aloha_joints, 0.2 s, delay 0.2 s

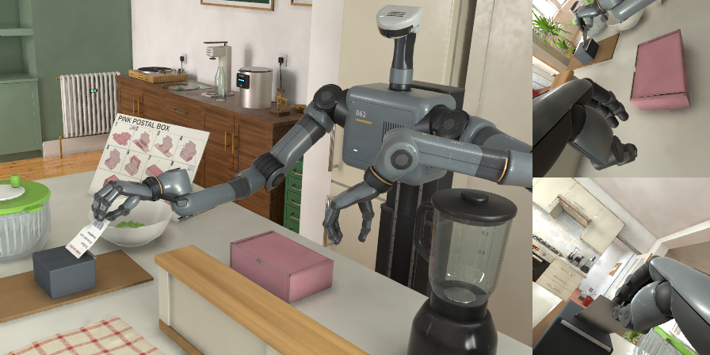R joints 38 19 -9 56 -43 -13 67, 840 -280 1074, 75 -5 -66, 66 -5 75, 0, tips 17 44 122, 24 56 124, 6 58 124, -13 54 120. L joints 31 81 -22 124 96 -68 -11, 508 229 1115, -4 7 -100, -54 84 8, 35, tips 17 -21 124, 26 -73 125, 6 -73 125, -15 -73 121. Torso joints 743. Base. Camera 1497 1010 1644, -65 -70 -31, -74 67 4
[0.549, 1.413, -0.385, 2.160, 1.670, -1.182, -0.195, 0.36, 0.017, -0.021, 0.124, 0.026, -0.073, 0.125, 0.006, -0.073, 0.125, -0.015, -0.073, 0.121, 0.660, 0.330, -0.165, 0.969, -0.744, -0.219, 1.176, 0.00, 0.017, 0.044, 0.122, 0.024, 0.056, 0.124, 0.006, 0.058, 0.124, -0.013, 0.054, 0.120, 0.743, 0.000, 0.000, 0.000]

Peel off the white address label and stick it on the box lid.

[0.553, 1.409, -0.389, 2.155, 1.667, -1.185, -0.196, 0.37, 0.017, -0.021, 0.124, 0.026, -0.073, 0.125, 0.006, -0.073, 0.125, -0.015, -0.073, 0.121, 0.631, 0.491, -0.344, 1.186, -0.469, -0.381, 1.117, 0.00, 0.018, 0.052, 0.119, 0.023, 0.049, 0.121, 0.006, 0.055, 0.123, -0.013, 0.054, 0.120, 0.743, 0.000, 0.000, 0.000]
